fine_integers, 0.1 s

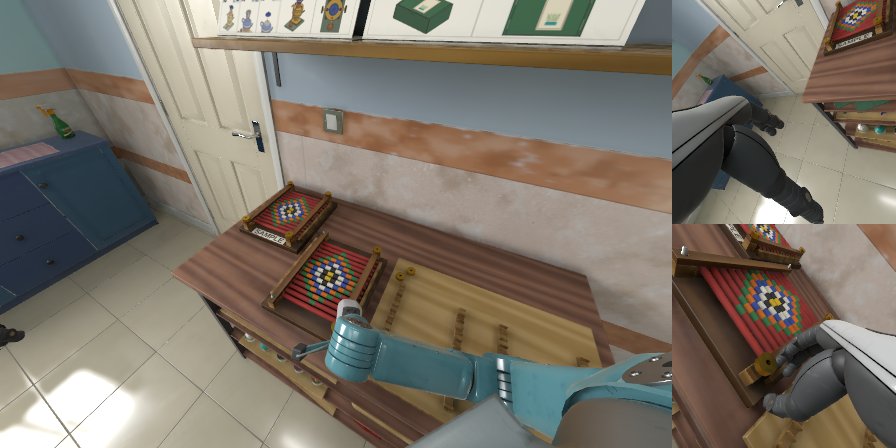R 348 -143 882, 1 1 -100, 87 -49 0, 34, tips 13 24 124, 24 75 126, 7 71 125. L 367 336 1105, 0 0 -100, -100 0 0, 96, tips 15 12 123, 21 -106 124, 4 -106 125. Base. Head -22 41. Camera 127 -32 1431, 70 -28 -65, -37 -93 0
34763,-14295,88202,-27135,-15806,-136,3427,1323,2355,12370,2434,7507,12580,651,7057,12489,36681,33590,110487,22210,-22216,-7,9600,1514,1197,12310,2120,-10566,12424,412,-10619,12530,0,0,0,-3786,7126

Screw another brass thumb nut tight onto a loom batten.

33193,-13351,88102,-27106,-15819,-73,3358,1439,2203,12348,2419,7204,12469,649,7043,12485,36665,33638,110478,22209,-22219,-15,9600,1514,1197,12310,2120,-10566,12424,412,-10619,12530,-3,-11,-3,-3769,7124
